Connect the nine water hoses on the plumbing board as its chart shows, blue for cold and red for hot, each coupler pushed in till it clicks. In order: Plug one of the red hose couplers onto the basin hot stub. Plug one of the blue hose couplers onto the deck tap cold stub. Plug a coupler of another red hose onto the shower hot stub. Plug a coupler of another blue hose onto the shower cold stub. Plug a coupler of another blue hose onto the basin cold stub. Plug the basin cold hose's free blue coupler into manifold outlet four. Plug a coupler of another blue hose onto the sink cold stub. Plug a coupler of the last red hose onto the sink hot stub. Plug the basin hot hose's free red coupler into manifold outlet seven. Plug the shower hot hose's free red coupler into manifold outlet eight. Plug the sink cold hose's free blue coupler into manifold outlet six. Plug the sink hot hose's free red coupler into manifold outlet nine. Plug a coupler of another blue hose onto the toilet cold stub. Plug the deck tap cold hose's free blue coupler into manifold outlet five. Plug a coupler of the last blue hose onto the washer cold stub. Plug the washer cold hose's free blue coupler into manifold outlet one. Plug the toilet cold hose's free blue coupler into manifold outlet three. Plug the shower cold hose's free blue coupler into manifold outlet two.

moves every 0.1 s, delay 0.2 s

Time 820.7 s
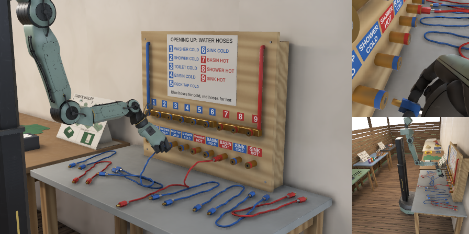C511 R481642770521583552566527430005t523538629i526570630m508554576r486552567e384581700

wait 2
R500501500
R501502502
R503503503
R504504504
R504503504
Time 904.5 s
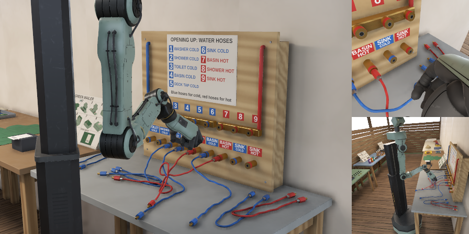C511 R507614686489586550598518490019t522529629i523583630m508552590r486549579e452582580

R498499479496476505500
R499499480498476505500
R499499480500476505500
R500500480502476503500
R500500480504475502500
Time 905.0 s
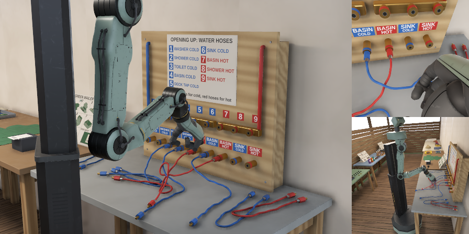C511 R504613674461586534590528533019t522529629i523583630m508552590r486549579e446582578

R501501479506475500500
R502502478507476498500
R502504476507476497500
R503507476507474496500
R504510476506473496500
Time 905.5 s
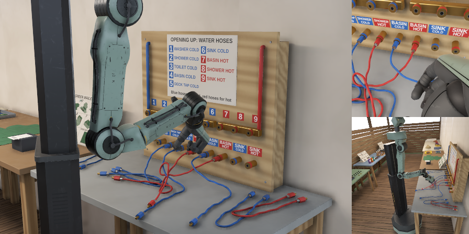C511 R505614661449583522565520573019t522529629i523583630m508552590r486549579e443582583

R506514475504471497500
R507517474503468497500
R509520474502466496500
R511522474501466495500
R511525475501467491500
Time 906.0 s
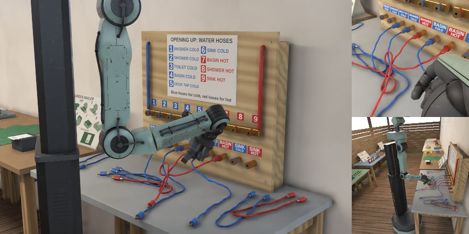C511 R508622647449586501516508598019t522529629i523583630m508552590r486549579e455583590

R511529475500469487500
R511532476498470485500
R510532477497469486500
R508532478495468488500
R507533480493467492500
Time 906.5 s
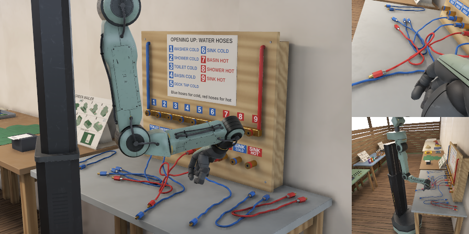C511 R515638632475594478460511591019t522529629i523583630m508552590r486549579e464583592

R505532484492471498500
R502529488493478503500
R501520492495487504500
hold
hold
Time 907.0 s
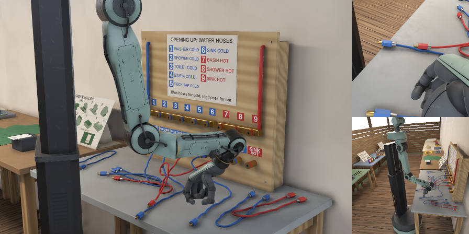C511 R518654623491591460424520562019t522529629i523583630m508552590r486549579e472582597

R499499500
hold
hold
R496508492500496502500
R492516484499492504500
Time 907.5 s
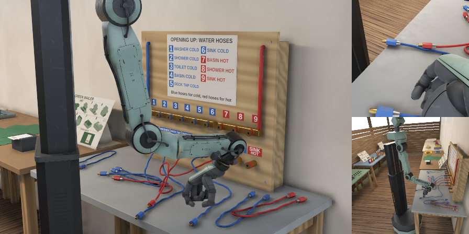C511 R518654623492591460424520562019t522529629i523583630m508552590r486549579e472582597

R490518482499492506500
R492517485499492508500
R495516489498492510500
R497515493498493512500
R498511496499494510500
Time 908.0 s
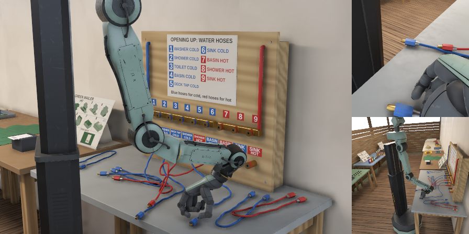C511 R513663615486589456414510549019t522529629i523583630m508552590r486549579e476581598

R499507498500496507500
R499503499501498504500
hold
hold
hold
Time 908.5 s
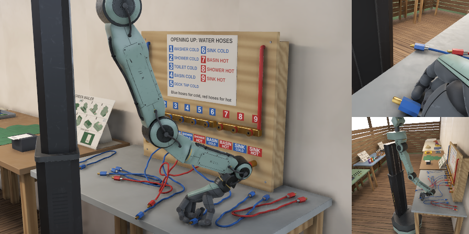C511 R512666613478587455410500543019t522529629i523583630m508552589r486549579e485578602

Rm500500502
hold
hold
Rt500503500i500497500m500500501
Rt500505500i501495500
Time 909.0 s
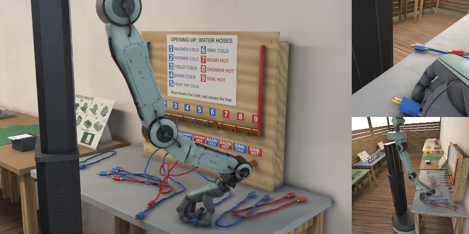C511 R512666613478587455410500543019t522529629i523583630m508552589r486549579e485578601

hold
Rt500503500i501495500
Ri500495500
Rt500501500i500495500
Rt500502500i500495500
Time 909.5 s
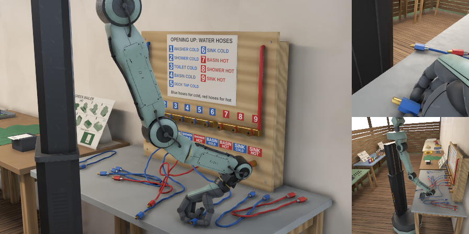C511 R512666613478587455410500543010t522535629i524576630m508552589r486549579e485578601

Rt500504500i501495500
Rt500499500i501495500
Rt500499500i500499500
Rt500508497i501493496m500500499r500500499
Rt502518492i503486491m500500497r500500496
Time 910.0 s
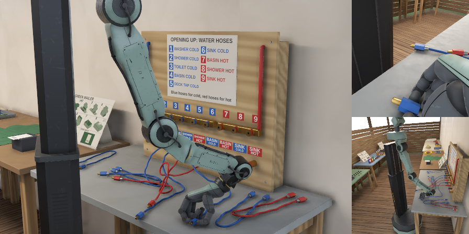C511 R512666613478587455410500543007t522535629i524570631m508552589r486549579e485578601

Rt503525487i505480486m500500496
Ri504481488m500500496r500500496
Rt502521490i502482490m500500496r500500497
Rt502516493i503485493m500500496r500500497
Rt502513495i502487495m500500496r500501497
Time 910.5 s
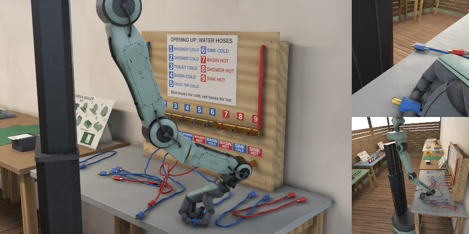C511 R512667613478587455410500544003t522539628i525569629m508552583r486549574e485578601

Rt501511496i500489495m500500496r500501497
Rm500500496r500501497
R500498502500501498500t502513495i503487493r500501497
R500493504501503493500t502515494i503485492m500501498
R499488506501505489500t502512495i502488494m500501498r500501498
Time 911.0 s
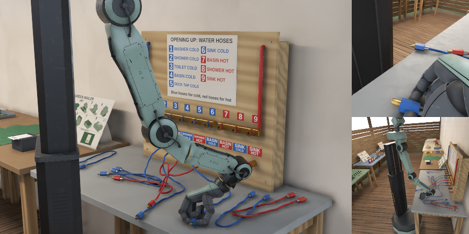C511 R512666613479587455410500544003t522538628i524569631m508553577r486550570e485578601

R497487506501505488500t502513495i501487493m500501499r500501498
R496482514502511490500t503515493i502485492r500501499
R495474527504521494500t503518492i503483490
R494469538504528500500t503515493i503485492
R493469545503531506500t504518492i504483490
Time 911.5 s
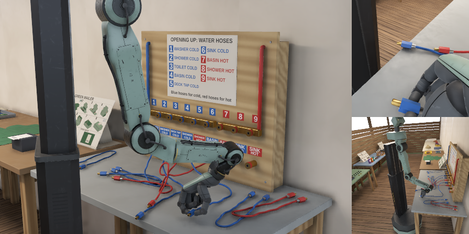C511 R511657622487592462423515562004t521539628i524569631m508554576r486552567e469582595

R492472548501532510500t504520490i504481488
R491475548499532510500t504522489i504479487
R491478546498532508500t504524487i505478485
R491481544498533505500
R491483542498535502500
